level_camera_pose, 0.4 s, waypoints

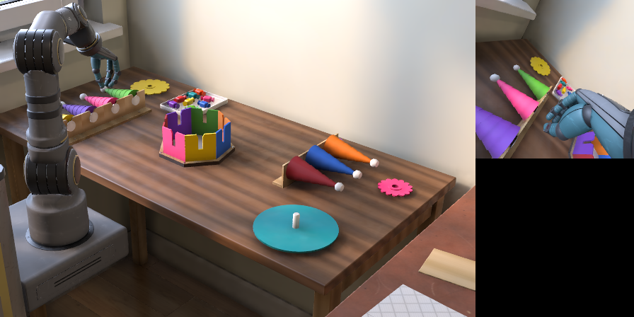R -339 715 1778, -5 100 -5, 69 6 72, 6, tips 13 31 104, 18 48 106, 4 51 106. Base. Camera 844, 0 46 89, 100 -1 0
R415679695495600495569506572006t500500500i500500500m500500500 B500500500

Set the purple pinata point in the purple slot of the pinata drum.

R409681696497600497567504574038t500481500i500518500m500515500
